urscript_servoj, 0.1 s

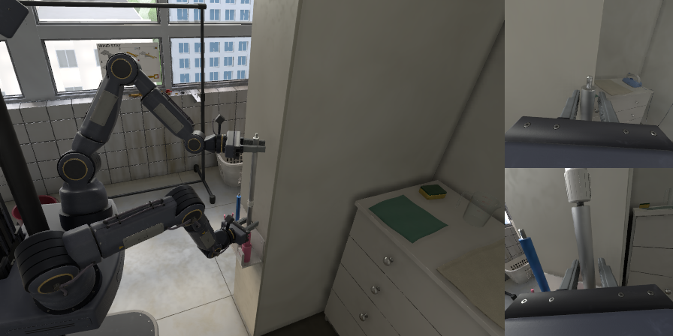R joints -22 95 -6 70 -9 -61 -9, 646 154 810, 84 54 -9, 54 -84 0, 32. L joints -1 29 5 109 -11 -44 -14, 649 140 1165, 97 -24 0, -24 -97 1, 32. Torso joints 545. Base. Camera 344 -795 1715, 24 80 -55, 97 -24 7
servoj([-0.3907, 1.6601, -0.1054, 1.2225, -0.1585, -1.0598, -0.1601]) # right
rq_move(181) # right
servoj([-0.0261, 0.5081, 0.0787, 1.9080, -0.1845, -0.7679, -0.2498]) # left
rq_move(181) # left
set_torso([0.545])
set_base([0.000, 0.000, 0.0000])

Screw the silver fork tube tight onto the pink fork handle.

servoj([-0.4404, 1.6974, -0.0335, 1.1934, 0.1443, -1.1241, -0.3391]) # right
servoj([-0.2565, 0.5570, -0.0380, 1.9057, 0.3157, -0.9285, -0.5263]) # left
set_base([0.000, 0.000, -0.0004])
